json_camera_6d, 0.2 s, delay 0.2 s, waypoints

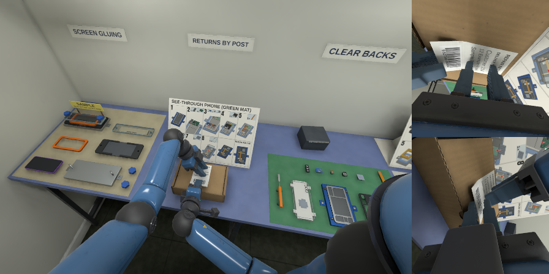R -30 199 819, 16 -31 94, 9 -94 -32, 14. L -12 148 865, 49 64 59, 18 -74 65, 28. Base. Camera 830, 0 -67 -75
{"right": {"position": [-0.030, 0.199, 0.819], "rotation": [-0.983, -0.138, 0.123, 0.092, -0.942, -0.322], "gripper": 0.014}, "left": {"position": [-0.012, 0.148, 0.865], "rotation": [-0.852, 0.211, 0.480, 0.185, -0.736, 0.651], "gripper": 0.028}, "base": [0.000, 0.000, 0.000]}

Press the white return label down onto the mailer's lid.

{"right": {"position": [-0.025, 0.203, 0.802], "rotation": [-0.983, -0.136, 0.122, 0.091, -0.945, -0.314], "gripper": 0.014}, "left": {"position": [-0.012, 0.151, 0.868], "rotation": [-0.853, 0.212, 0.477, 0.184, -0.733, 0.654], "gripper": 0.028}, "base": [0.000, 0.000, 0.000]}
